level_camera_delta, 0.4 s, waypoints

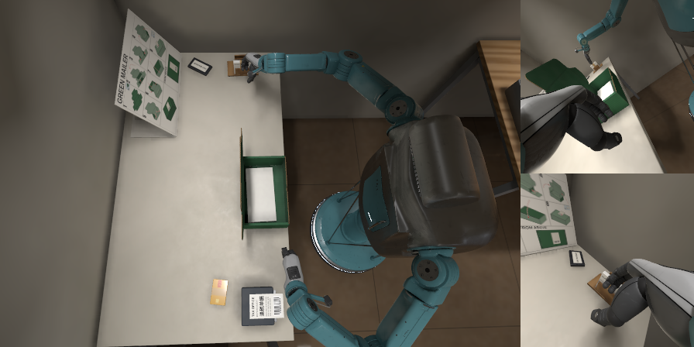R -25 1097 800, -30 95 -6, -32 -4 95, 45, tips 15 17 124, 21 77 125, 4 77 125. L 128 1090 48, -4 99 16, 20 16 -97, 33, tips 15 -22 124, 21 -71 126, 4 -71 125. Base. Camera 1218, 3 95 32, 100 -3 0

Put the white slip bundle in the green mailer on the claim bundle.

R480499592495528503499t500501500i500499499m500500500 L500500500500500500499t500500500i500500500m500500499 B500500500
